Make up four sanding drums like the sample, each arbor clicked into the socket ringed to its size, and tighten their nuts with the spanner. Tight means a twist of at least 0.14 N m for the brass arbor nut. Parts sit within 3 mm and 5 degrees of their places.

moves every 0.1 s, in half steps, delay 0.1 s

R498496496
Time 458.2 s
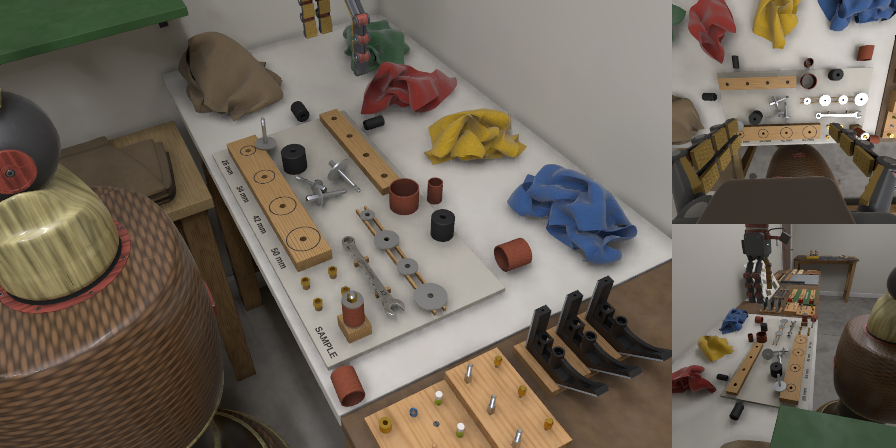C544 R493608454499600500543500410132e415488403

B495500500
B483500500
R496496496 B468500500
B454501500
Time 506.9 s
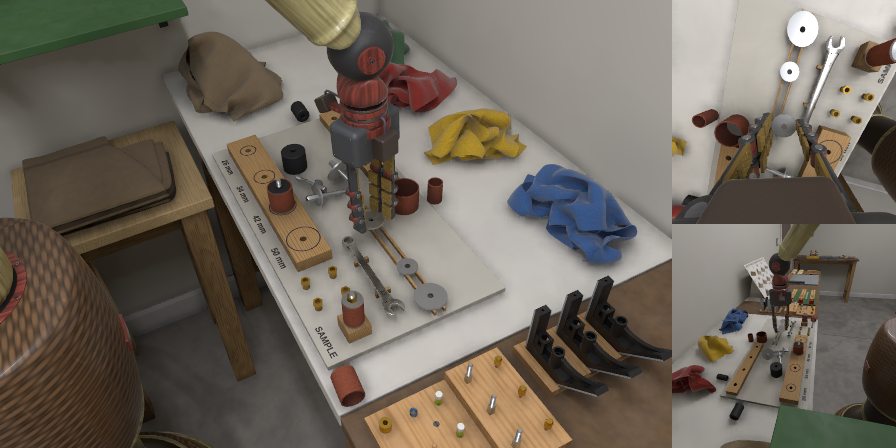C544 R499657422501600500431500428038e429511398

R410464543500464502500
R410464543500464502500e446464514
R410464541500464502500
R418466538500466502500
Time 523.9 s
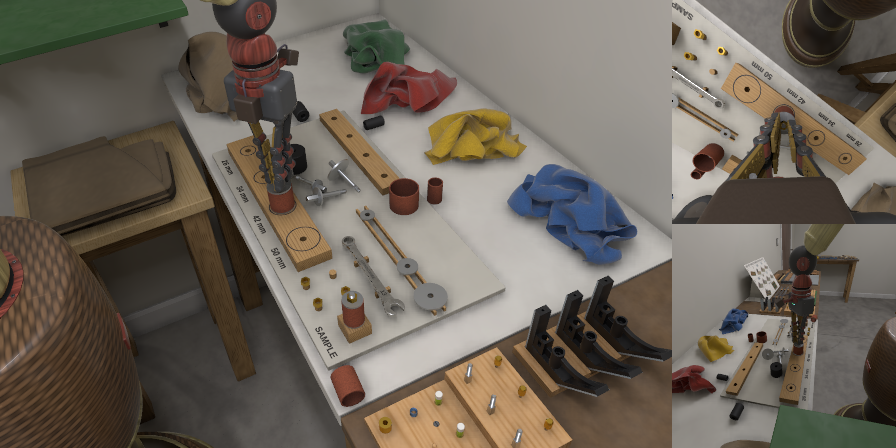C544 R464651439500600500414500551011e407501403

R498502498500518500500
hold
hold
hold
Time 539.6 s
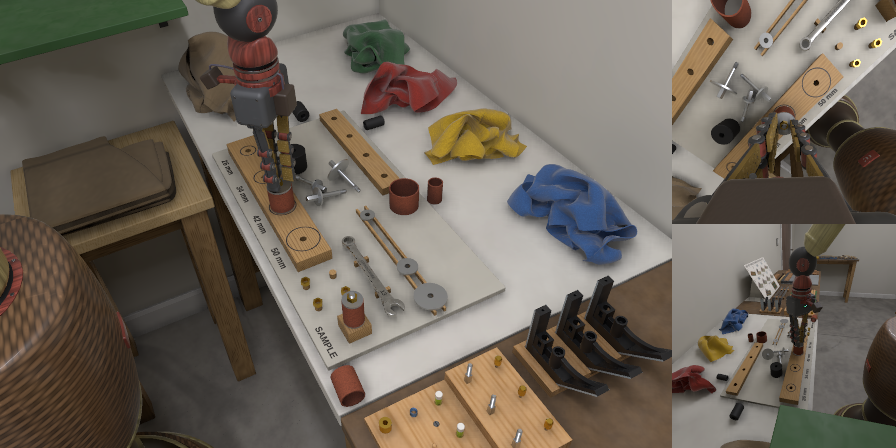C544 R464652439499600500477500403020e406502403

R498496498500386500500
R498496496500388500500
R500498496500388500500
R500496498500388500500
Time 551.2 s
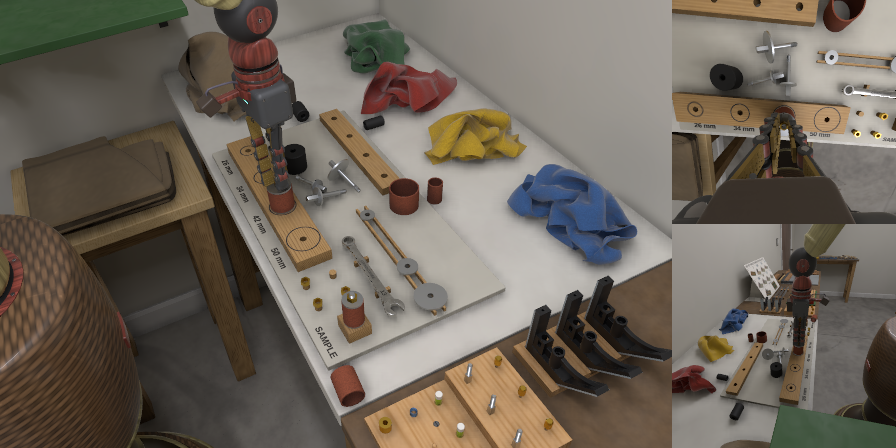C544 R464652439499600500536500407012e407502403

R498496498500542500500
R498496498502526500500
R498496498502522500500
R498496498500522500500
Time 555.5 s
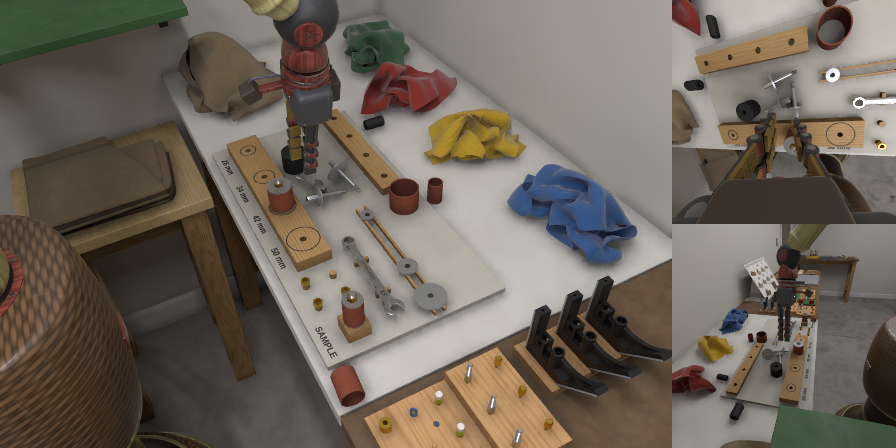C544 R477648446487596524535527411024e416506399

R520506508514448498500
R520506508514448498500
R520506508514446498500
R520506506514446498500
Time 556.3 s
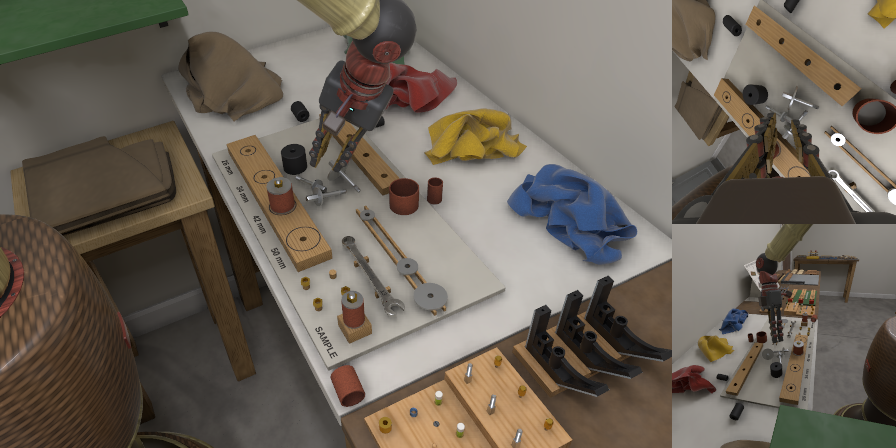C544 R486652450466590527586541470024e433520402

R518506508514446498500
R520506508516446498500
R520506508516448498500
R520506506514448498500
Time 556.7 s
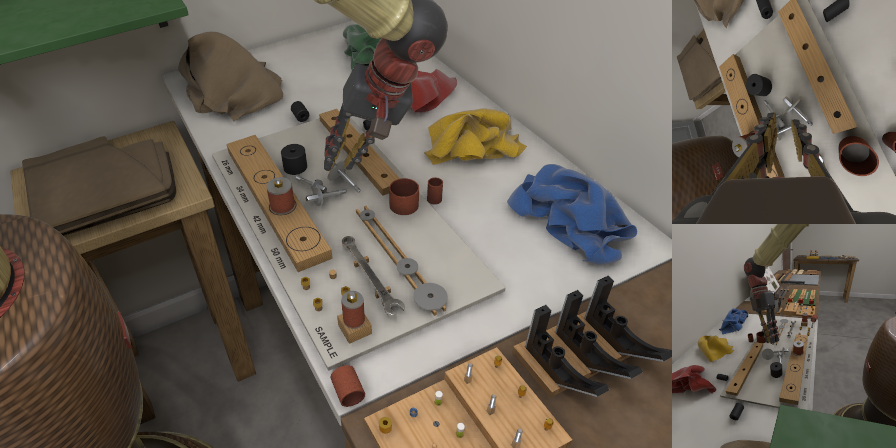C544 R491654452457588522590541510024e440528406

R520506508514448498500
R520506508514446498500
R520508508514448498500
R520506506514452498500
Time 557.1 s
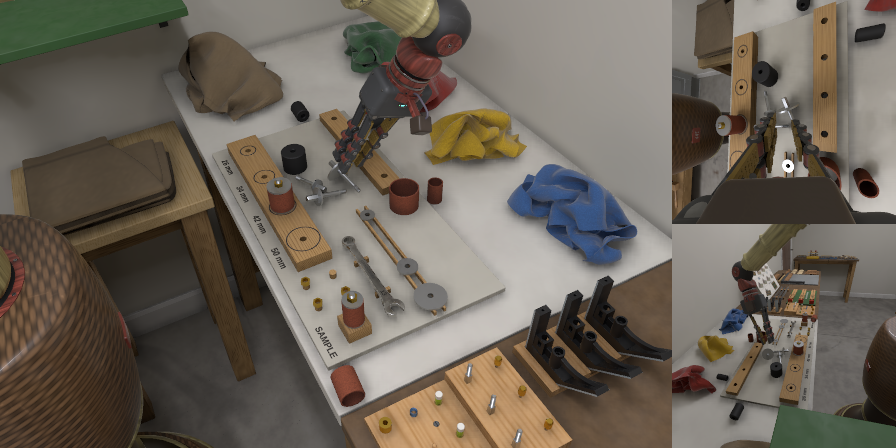C544 R496656454451586512579537549024e446537410

R516504504512458500500
R510500502508468500500
R504500500506480500500
R502498500
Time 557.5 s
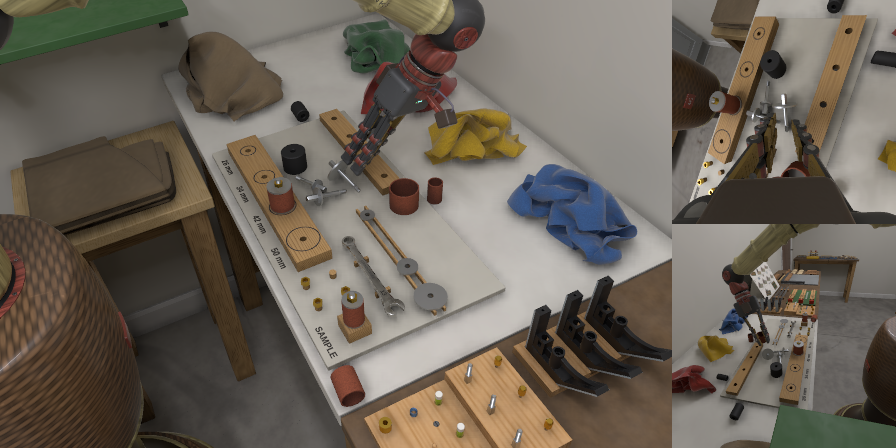C544 R499657455449586505562533571024e450544414

R500498498
R500498498500500498500
hold
R498496498
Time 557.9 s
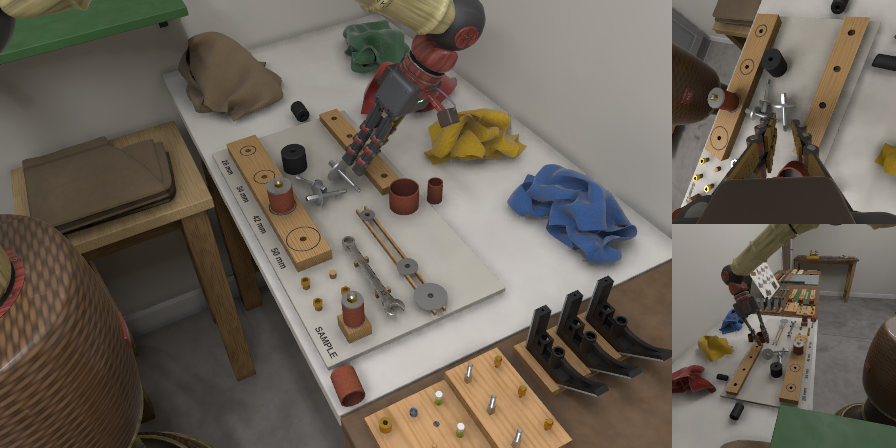C544 R499658455449586505561532573024e450545414

hold
hold
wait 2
R496498496502502496491
R492502496504502492500
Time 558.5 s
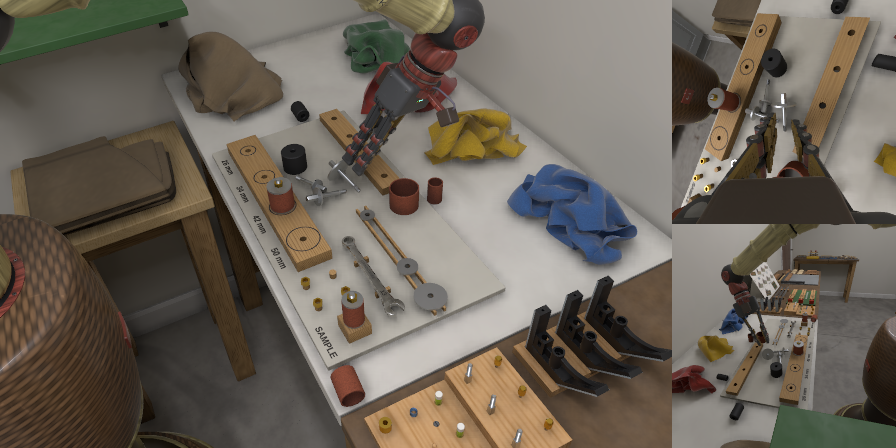C544 R499658456450586505561531573024e450544414

R484506496508504486500
R480514496510506482500
R478526498506504486500
R478536502502502494500
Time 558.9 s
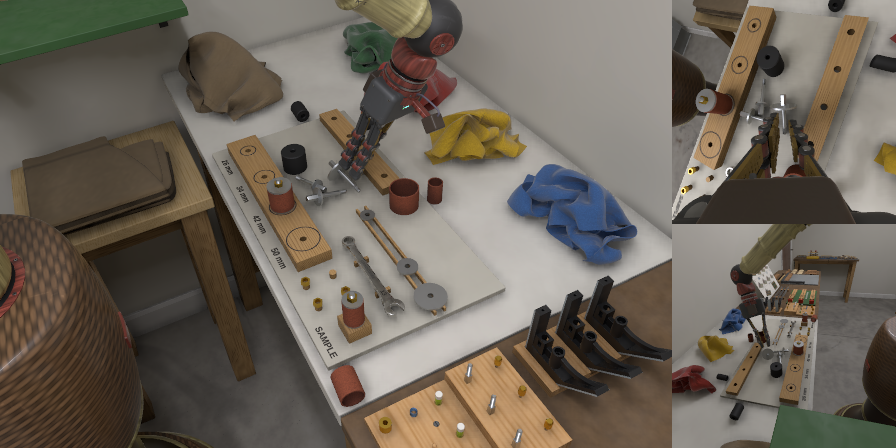C544 R495662455460591511566520572015e445537412

R486534504
R492520502
R494506500
hold
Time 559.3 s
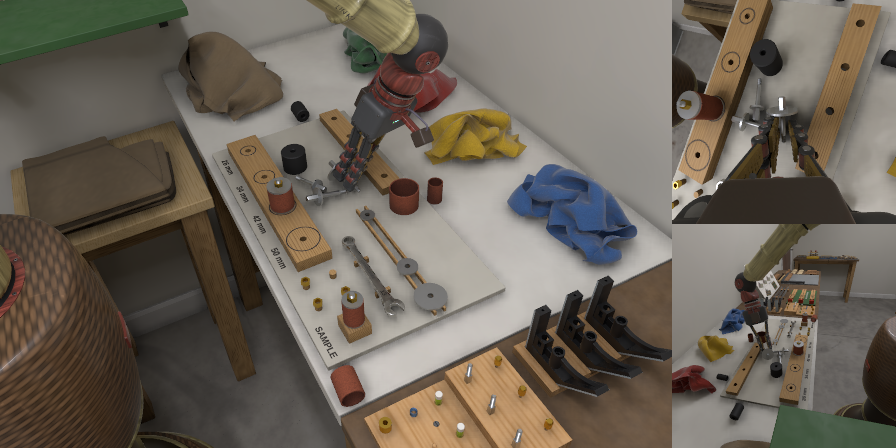C544 R493667456460591511567520572015e445539413

hold
hold
R500498496500500500485
hold
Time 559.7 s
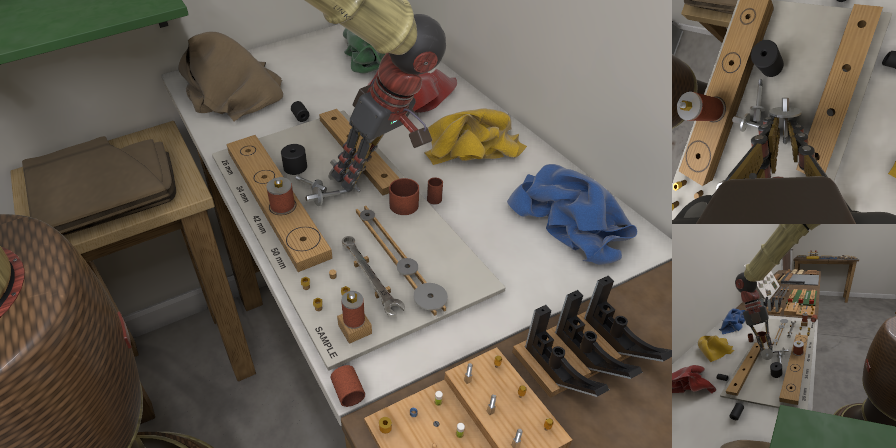C544 R493667456460591511567520572015e445538413

R498496498
hold
hold
hold
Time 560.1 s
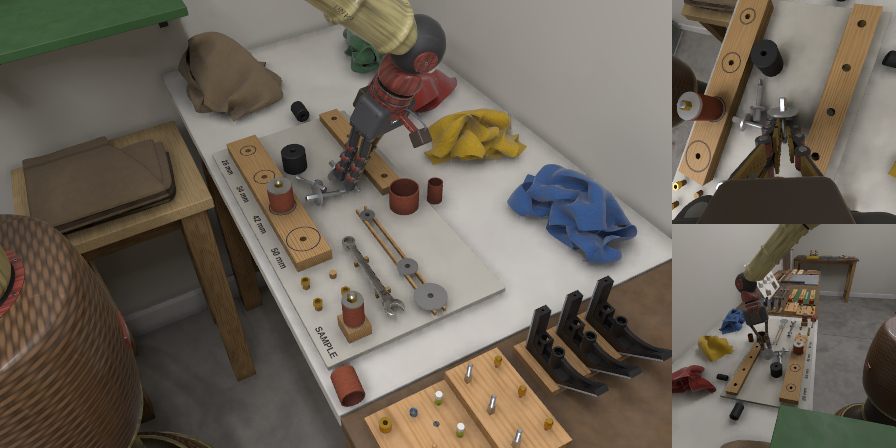C544 R493667456460591511567520572007e445538413

hold
hold
hold
hold
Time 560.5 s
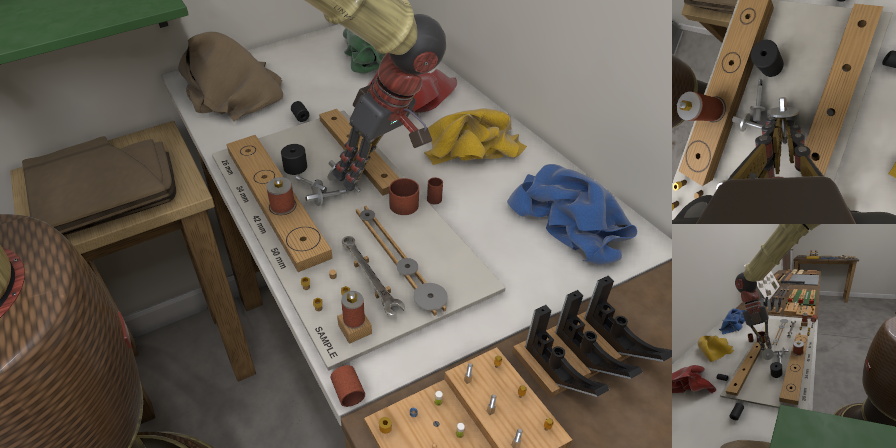C544 R493667456460591511567520572007e445538413

hold
hold
R500484496
R498468496500500498500
R494446490496498490500
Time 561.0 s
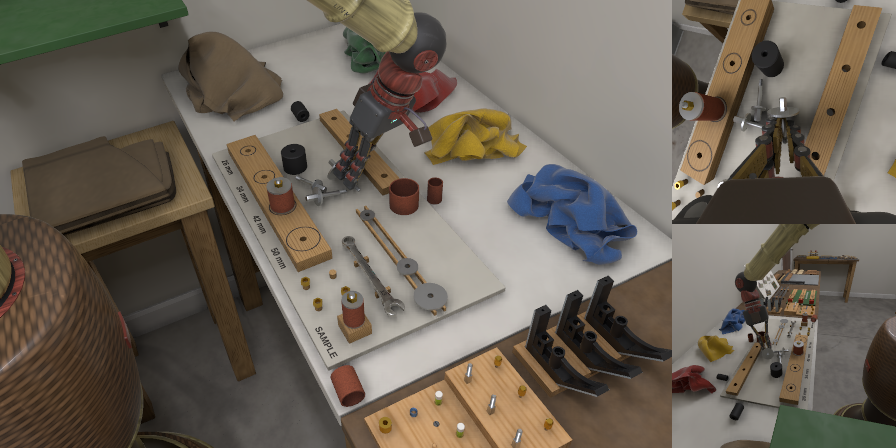C544 R493666456460591511567520572007e444538413

R488436482490494480500
R484444474482490466500
R478464468476488456500
R476476464474488452500
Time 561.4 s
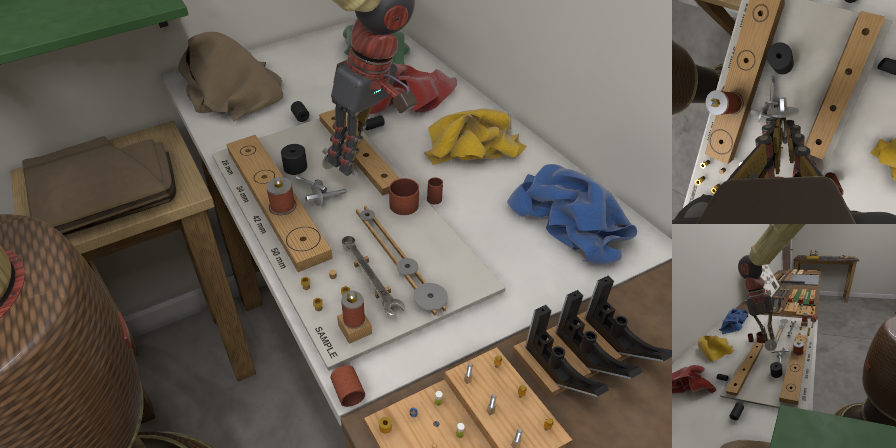C544 R490655451482598499566513574007e429521411

R478480462472488450500
R478482462472488450500
R478486462474486450500
R476490462474486450500
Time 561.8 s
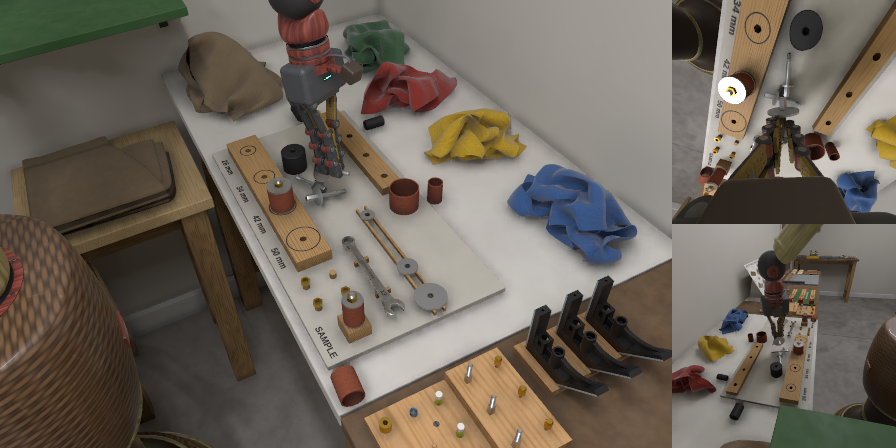C544 R486652444515597482563505578007e415513411

R476494464472488450500
R476498464472488450500
R478500464474488450500
R476500464474488448500
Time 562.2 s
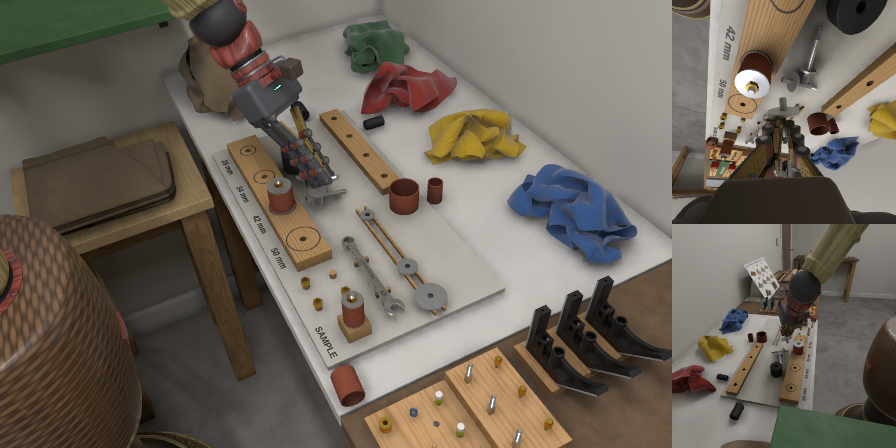C544 R481651435554577466554499584007e398514412

R476500464474488448500
R476500466474486448500
R476500466474486450500
R476500466474488448500
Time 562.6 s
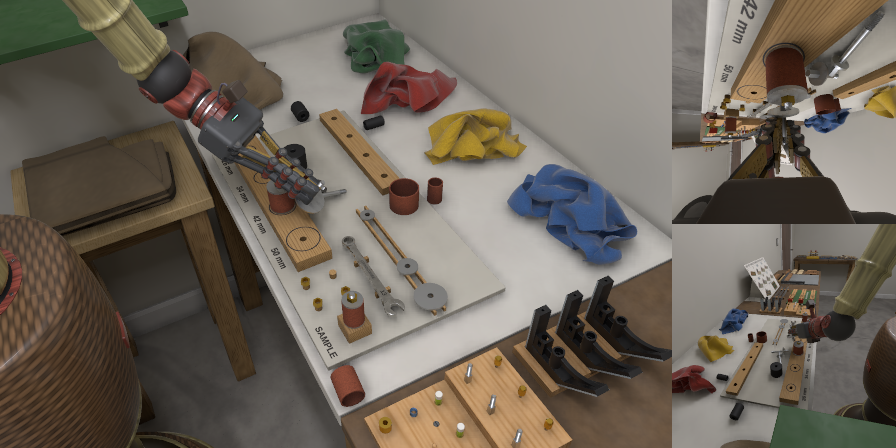C544 R476651429578550462546497589007e394522416

R476500464474488448500
R476500466476488452500
R478500470478490458500
R482508478484492470500
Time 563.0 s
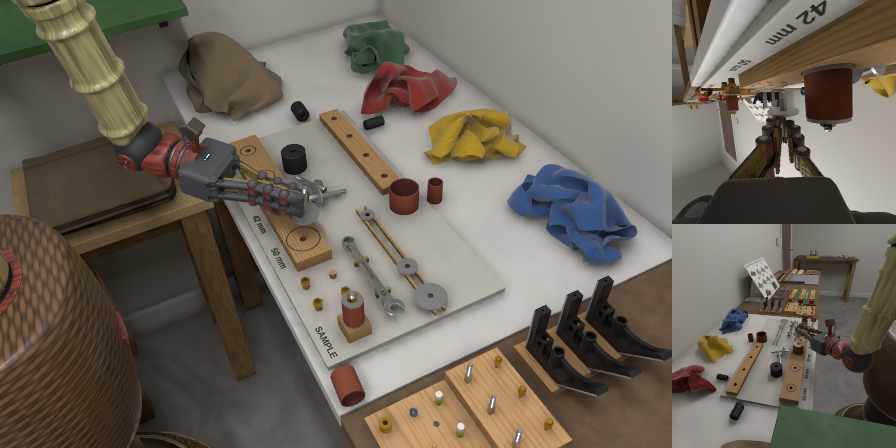C544 R471651422593509464536499593007e394543427

R488514486492496482500
R494510492
Re498516498
R500498496500500500500
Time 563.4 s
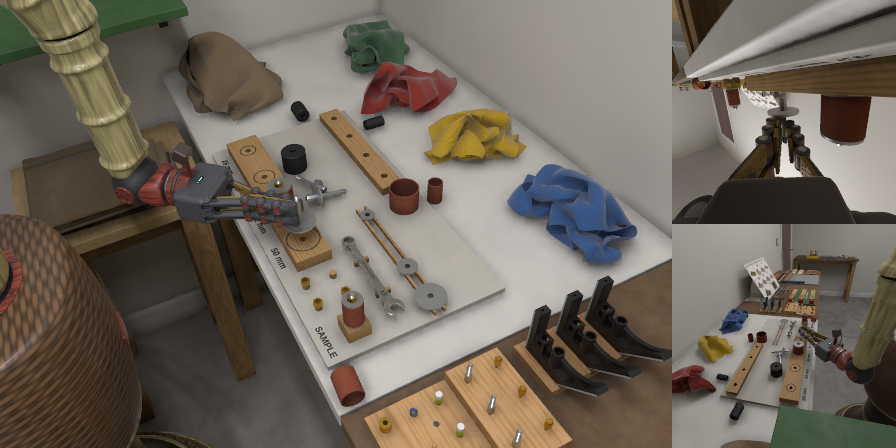C544 R470654420594500466534500594007e396550430

hold
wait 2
R498496498
hold
hold
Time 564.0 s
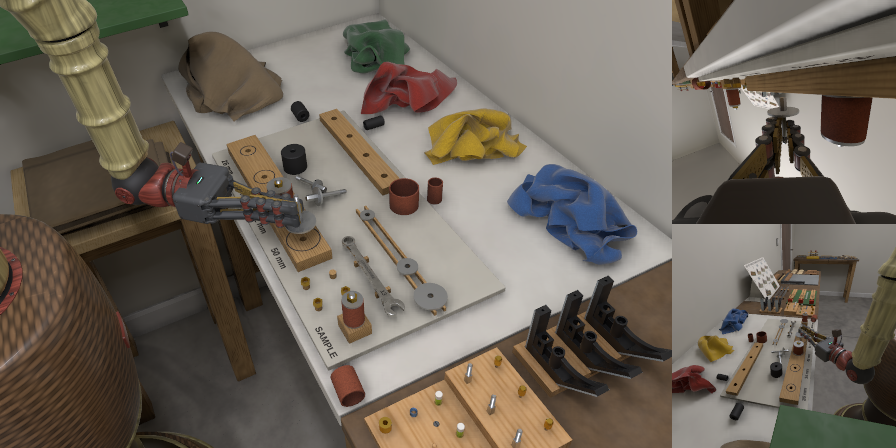C544 R470654420594500466534500594007e395550429

hold
R500504494498498500500
R502512492
R502516492498498498500
R500514494
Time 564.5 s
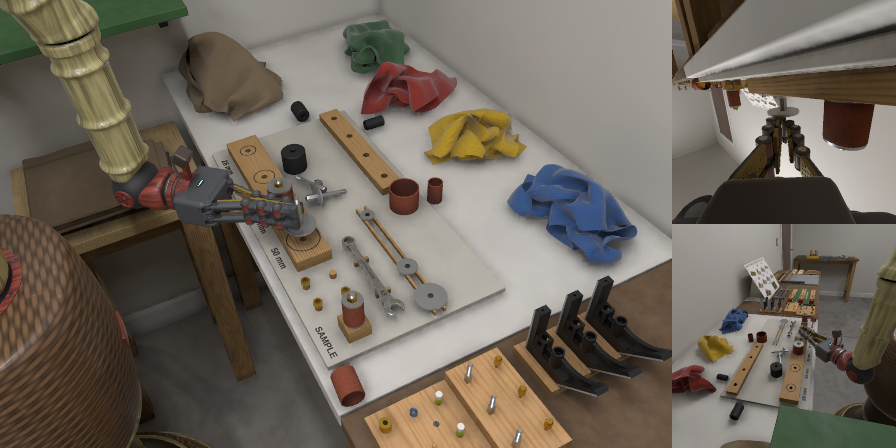C544 R470655420594500467533501594007e396552429

R498512496500498500500
R498508498
R500506496
hold
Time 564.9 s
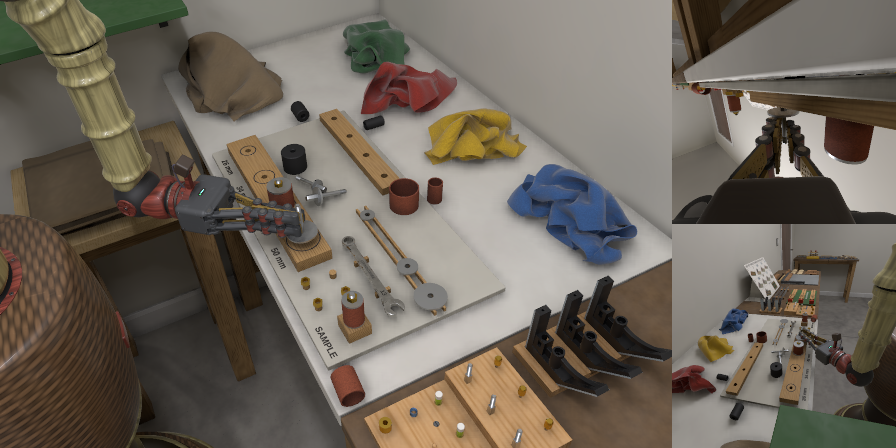C544 R470659419595499468532501595007e397555430

hold
hold
R500504498
R500512498
R500514498
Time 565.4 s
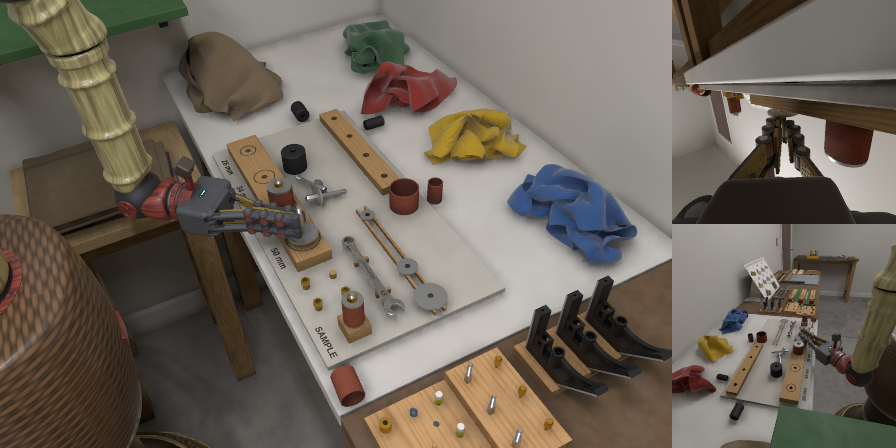C544 R470659419595500468532501595007e397556431

R500514498500500502500
R500512498
R500514496502500504500
R500520496502500506500
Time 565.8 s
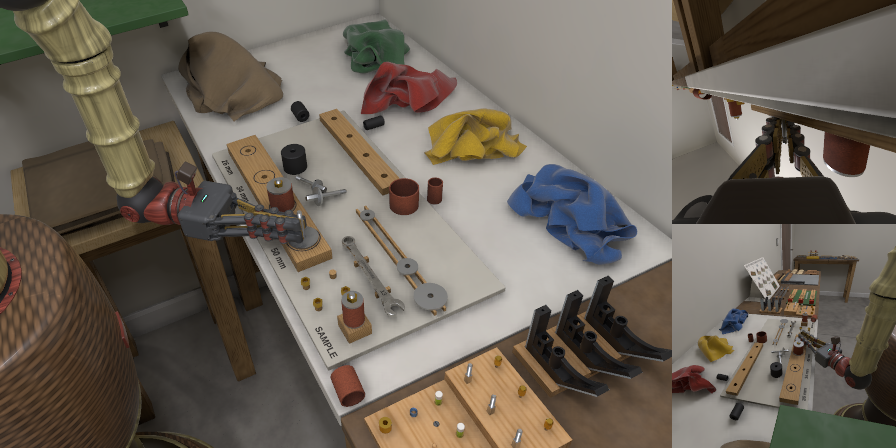C544 R470662419595499467533501595007e398559432

R500522496502500508500
hold
hold
hold
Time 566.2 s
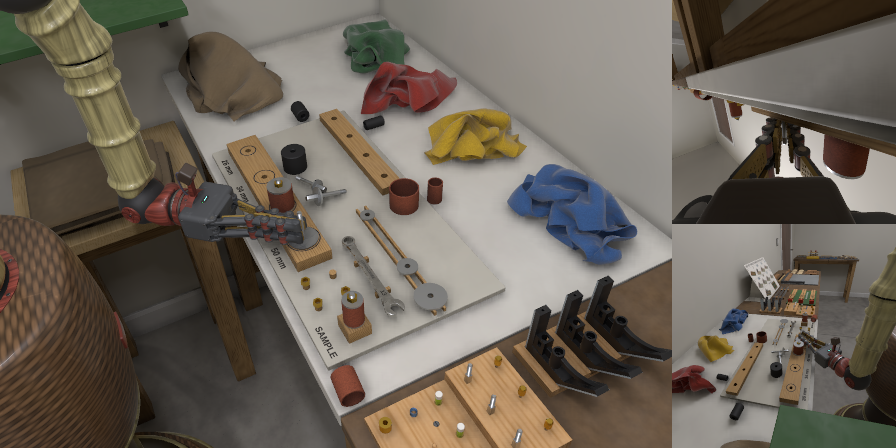C544 R470662419594499467533501594007e399559432

R500514496502498506500
R498506496
R498500496502500504500
R498494496500500502500
hold
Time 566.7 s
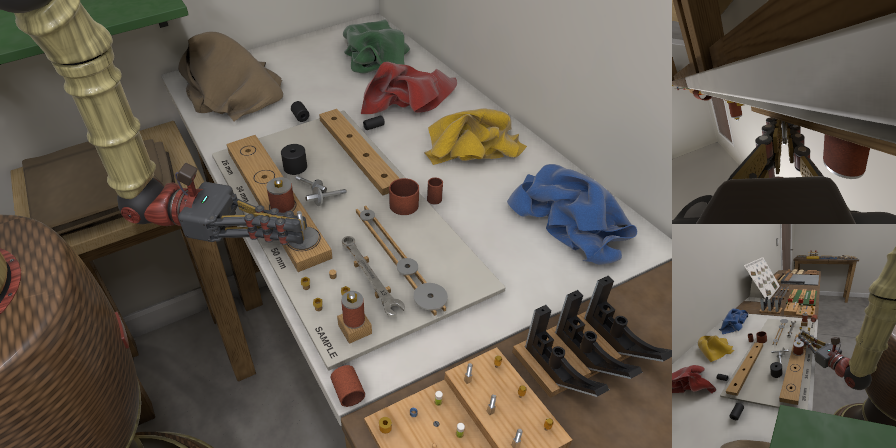C544 R470662419594499467533501594007e398559432

R498492496
hold
hold
hold
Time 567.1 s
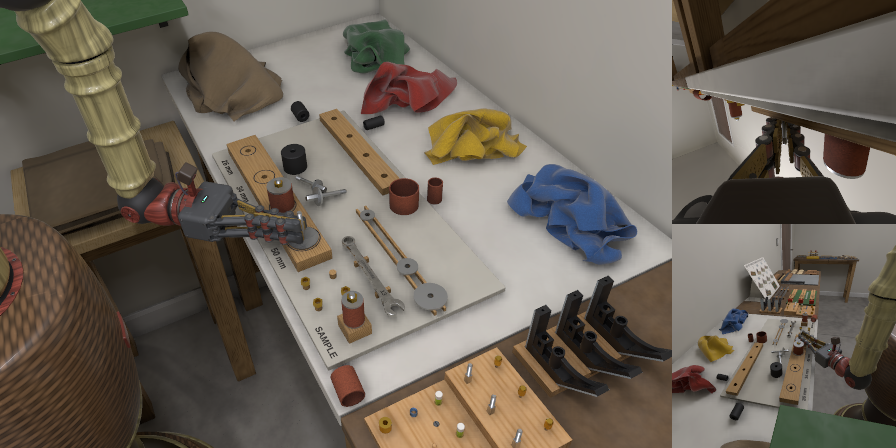C544 R470662419595499467533501595007e398558432

R498494496
R498496496500500500517
hold
hold
hold
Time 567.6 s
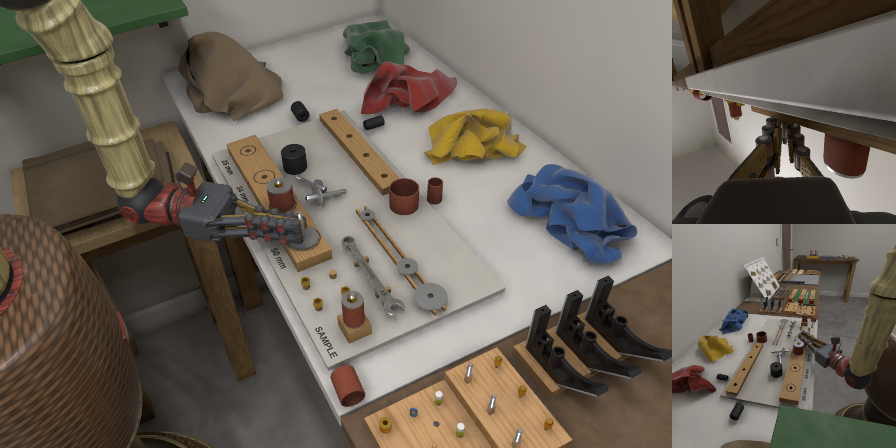C544 R470662419595500468532501595007e398558432

hold
hold
hold
hold
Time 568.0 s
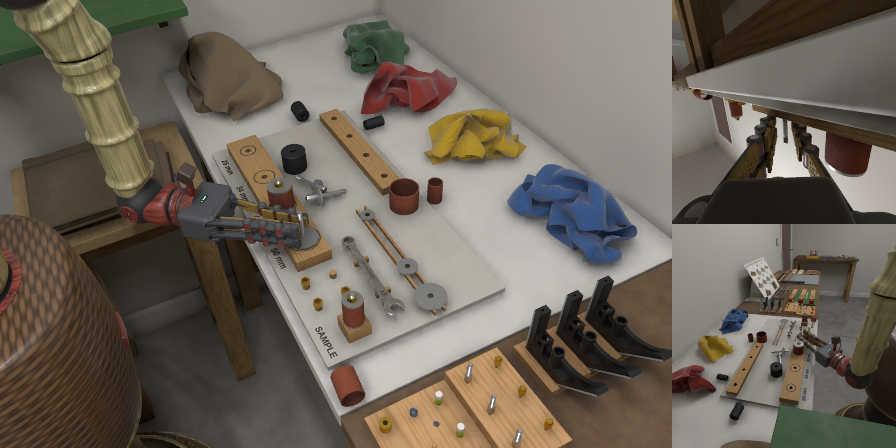C544 R470662419595500467533501595024e398558432

R500498498
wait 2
R488494502
R476484506
R472460506
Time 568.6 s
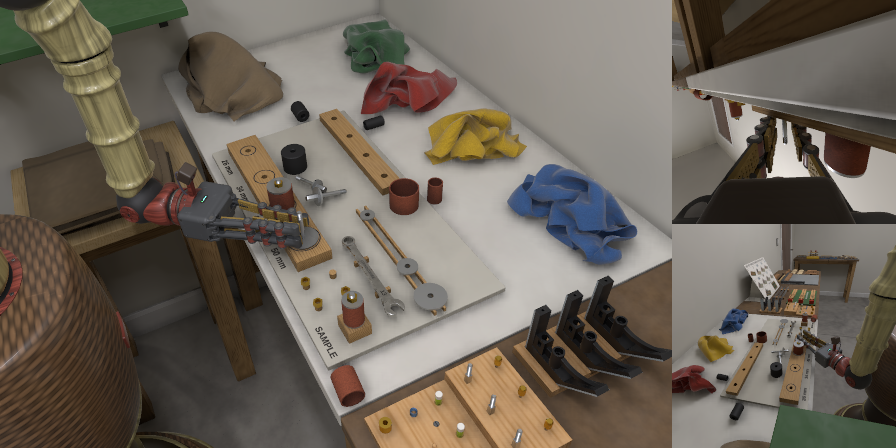C544 R469662420595500468532501595024e396557432

R478432504
R488408502502502500500
R496400502506506500500
R502428512520518502500
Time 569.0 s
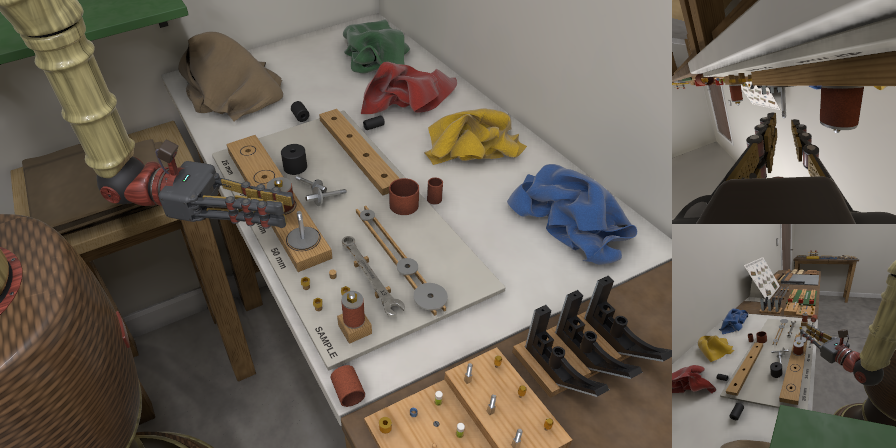C544 R465650421595500468532501595024e391546429

R504464526534532506500
R504486538540538506500e498470514
R502492540542538506500e504474512
R500492536542536508500e506476504
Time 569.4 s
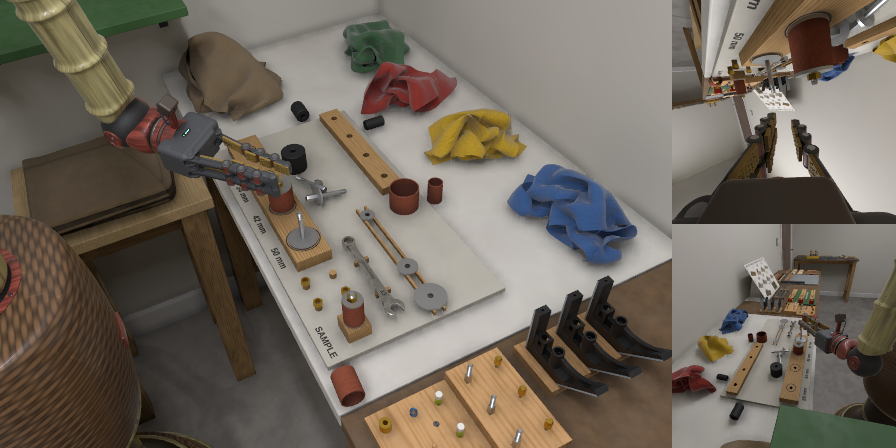C544 R465640427585514449553481583024e388532427

R500492532544536508533e508478498
R502490532544536508500e512478498
R502492534542536508500
R502492536542536508500
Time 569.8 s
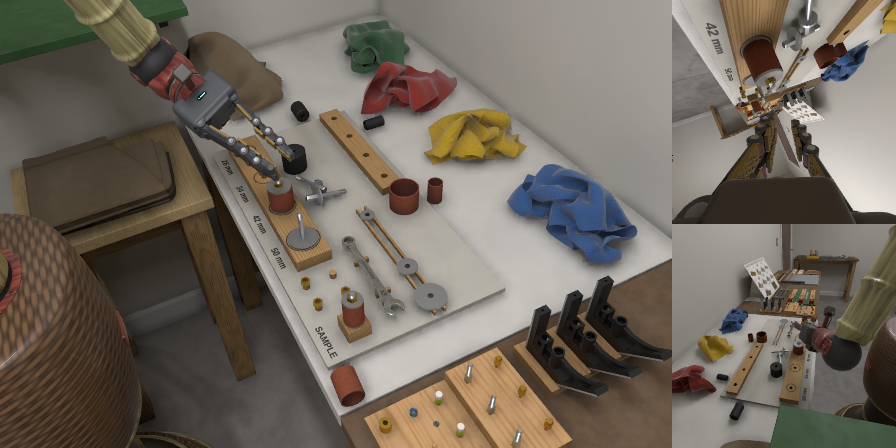C544 R466639435568537436574462556024e390527426

R502492536542536508500
R500490536542536508500
R500492536544536508500
R500490536544536508500
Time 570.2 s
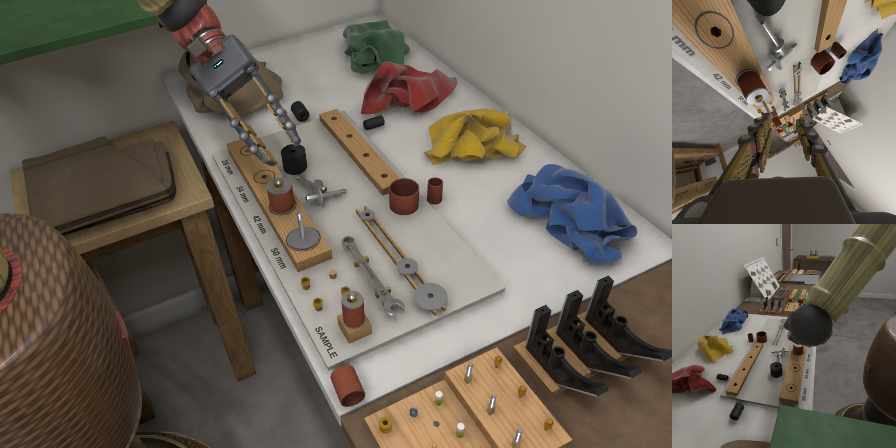C544 R466638444547560435587454521049e393523423

R502490536542536508500
R502492536542536508500
R500494536542536508500
R500492536542536508500
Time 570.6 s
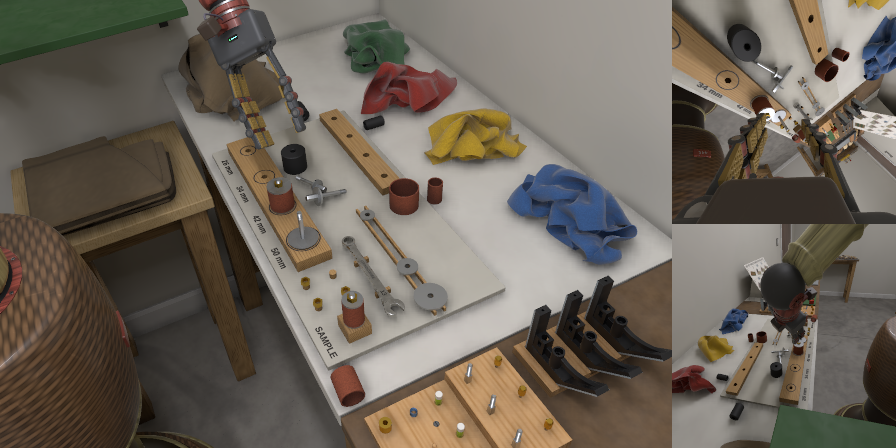C544 R466637453527581448589459482057e396519419

R500490538542536508500
R500490538544536508500
R500492538544536508500
R502490538544536508500
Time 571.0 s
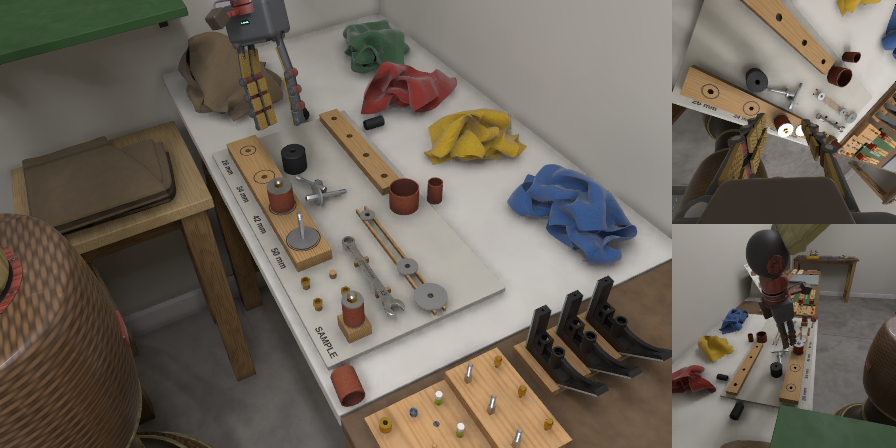C544 R466636461512594467583472452057e398516415

R502494536542534508500
R502516530534530506500
R500546522526522506500
R498572512516512504500
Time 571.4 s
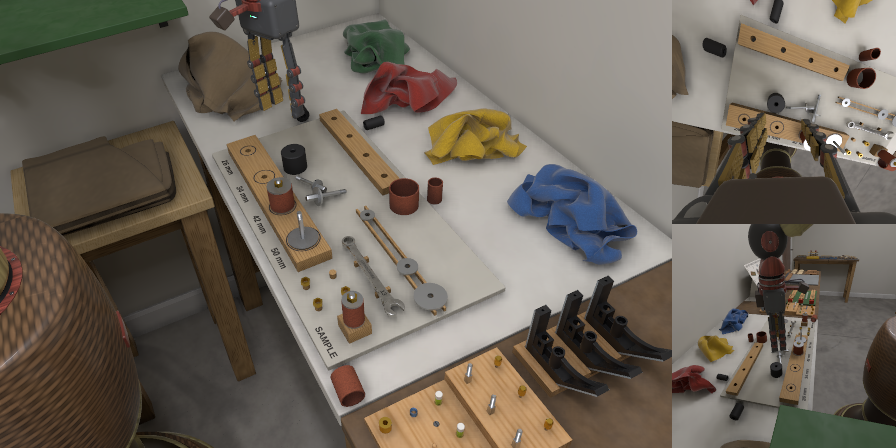C544 R467636469502600493569494428057e399515410

R498580502
R496566496
R496540494
R498514494e506518506
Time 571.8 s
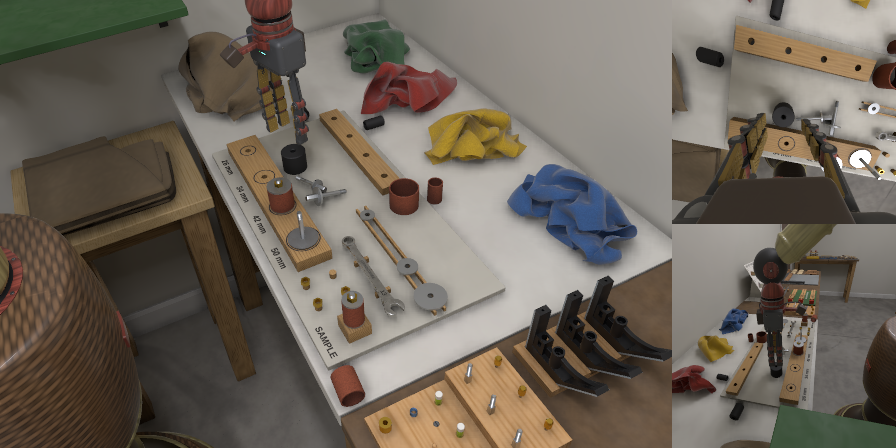C544 R467652471500600500564500423057e404521413

R498502494
hold
hold
hold
